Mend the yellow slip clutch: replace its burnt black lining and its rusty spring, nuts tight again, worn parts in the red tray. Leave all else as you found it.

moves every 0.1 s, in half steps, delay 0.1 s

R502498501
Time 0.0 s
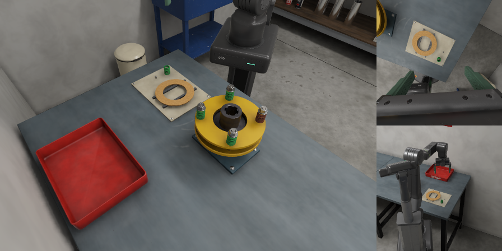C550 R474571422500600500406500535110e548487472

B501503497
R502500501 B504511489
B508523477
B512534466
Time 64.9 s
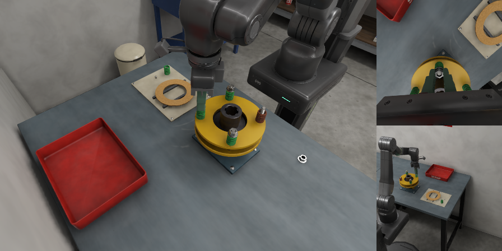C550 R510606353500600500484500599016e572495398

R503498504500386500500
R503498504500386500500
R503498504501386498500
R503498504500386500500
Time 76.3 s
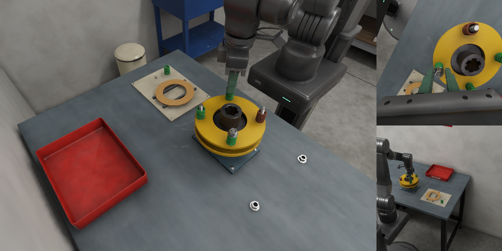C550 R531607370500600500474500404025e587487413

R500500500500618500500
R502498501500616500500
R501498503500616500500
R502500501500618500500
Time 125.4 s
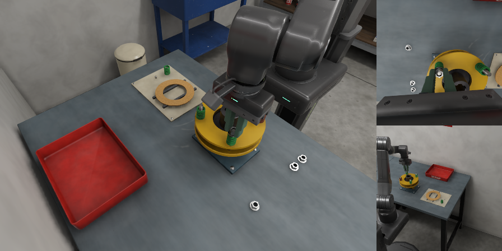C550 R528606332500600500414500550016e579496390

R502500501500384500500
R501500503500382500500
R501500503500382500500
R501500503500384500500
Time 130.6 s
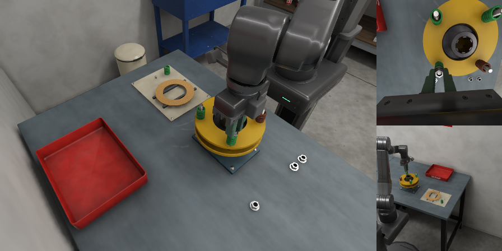C550 R528606332500600500557500582016e579496390

R501498503500386500500
R501498503500386500500
R501498503500386500500
R499498502500386500500
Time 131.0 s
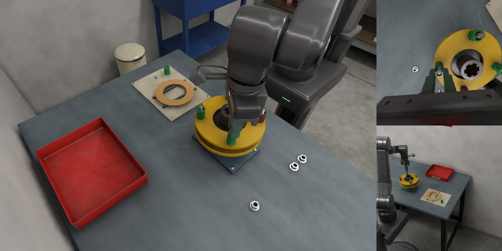C550 R528606332500600500487500599016e579496390

R499498502500386500500
R500498500500388500500
R500498500500386500500
R500498500500386500500
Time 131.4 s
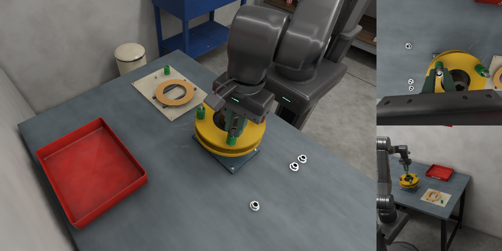C550 R528606332500600500417500556016e579496390

R502498501500386500500
R502498501500386500500
R502498501500386500500
R502498501500386500500
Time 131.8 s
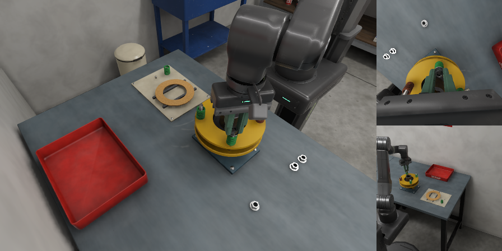C550 R528606332500600500403500474016e579496390

R502498501500386500500
R502498501500386500500
R502498501500386500500
R502498501500386500500
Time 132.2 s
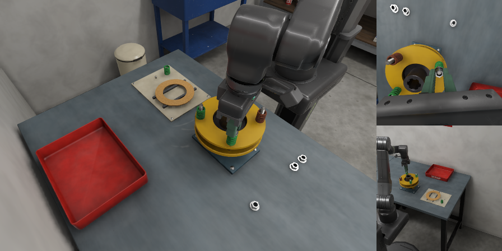C550 R528606332500600500465500406016e579496390

R502498501500394500500
R501494503500434500500
R501492503500476500500
hold
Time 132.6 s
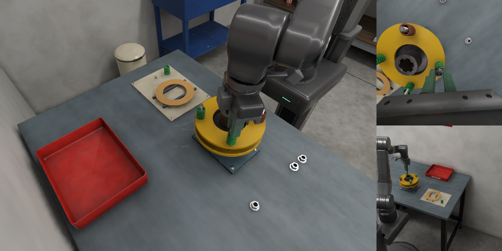C550 R528605332500600500515500401016e579496390

hold
hold
R502476501500510500500
R503460495500524500500
R507468477498546499500
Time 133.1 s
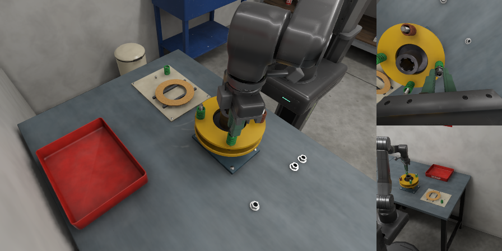C550 R528602331500600500510500401016e580495392

R510492460500566500500
R513520449500582500500
R515542445500594500500
R514554447500600500500
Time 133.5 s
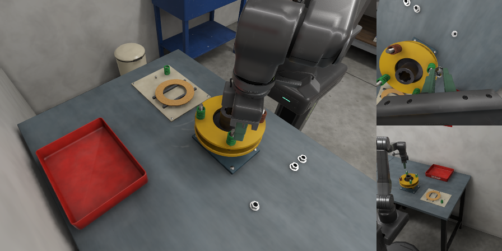C550 R530602322500600500459500409016e579499384

R513556449500600500500
R511558452497598501500
R511560454497598501500
R511562459500600500500
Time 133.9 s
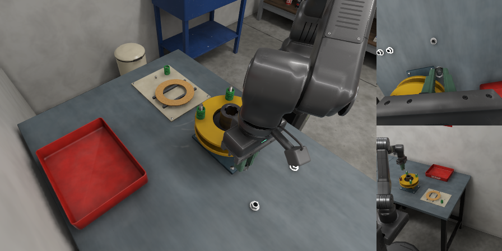C550 R532614312500600500412500452016e578504375

R510564460500600500500
R509566462500600500500
R508566464497600501500
R507566470497598501500
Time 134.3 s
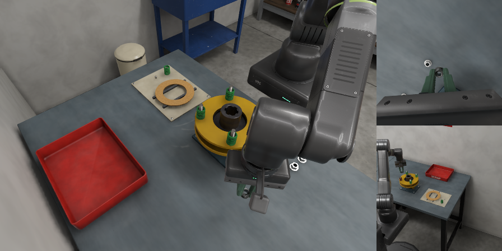C550 R534628303500600501403500524016e576513364

R507564477500590500500
R504552486500556500500
R502536496
R501518503497504501500
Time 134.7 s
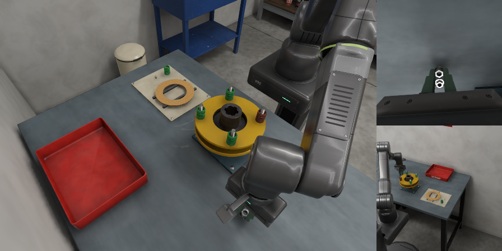C550 R535642297500600501434499575016e574522355

R500510504498502499515
R500504504500500500500
R499500502
hold
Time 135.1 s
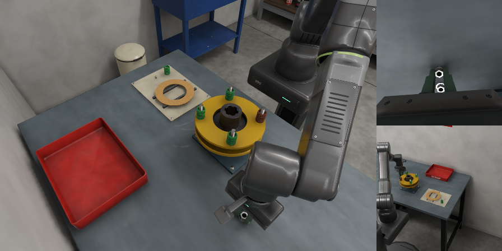C550 R535645297500600500435500576016e574524354

hold
hold
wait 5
R498498504
hold
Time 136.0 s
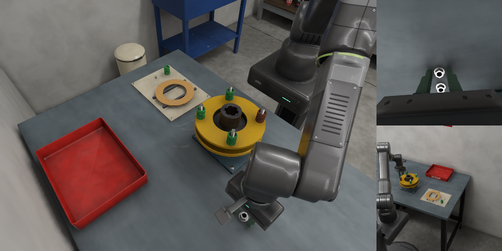C550 R535645297500600500435500576031e574524354

hold
hold
R501472503
R500442504500500500507
